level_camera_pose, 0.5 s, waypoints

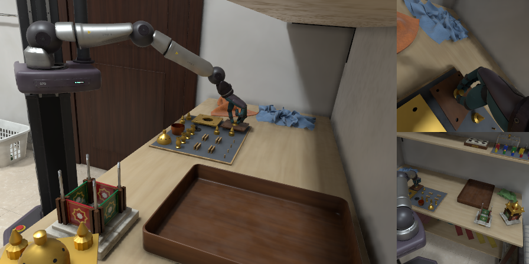R 208 424 1254, 0 100 0, 100 0 4, 11, tips 15 32 124, 24 58 125, 6 58 125, -10 40 62, -21 40 56. Camera 472, 3 37 93, 100 -8 0
R552606563500600500600500504011t500500500i500500500m500500500r500500500l500500500

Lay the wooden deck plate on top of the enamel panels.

R552598563500600500600500504000t500507498i499497500m500496498r500501496l500501497
